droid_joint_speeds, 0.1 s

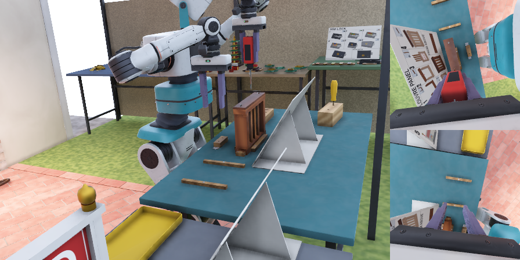R joints 99 72 -76 123 -75 107 -39, 346 -311 264, 0 0 -100, -100 -5 0, 50. L joints 129 19 -93 99 -52 94 -13, 350 35 367, 0 1 -100, -100 6 0, 42. Torso joints 331. Base. Camera 912 -1405 577, -48 82 -31, 87 49 -8

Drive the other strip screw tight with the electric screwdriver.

[-0.02, 0.01, -0.01, 0.02, -0.02, -0.03, 0.00, 0.61, -0.05, -0.74, 0.03, -0.65, 0.00, -0.02, 0.05, 0.75, 0.011, 0.000, 0.000, 0.00]
